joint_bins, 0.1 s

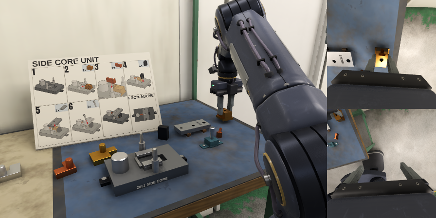R joints -4 7 17 85 -21 96 20, 394 -209 310, 0 0 -100, 0 -100 0, 110. L joints -19 64 -1 52 -19 72 33, 616 28 44, 0 0 -100, 12 -99 0, 32. Torso joints 487. Base. Camera -128 448 363, 91 -22 -35, -24 -97 -3

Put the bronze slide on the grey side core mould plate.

128 128 128 128 128 128 128 255 128 128 128 126 128 129 128 3 128 128 128 128
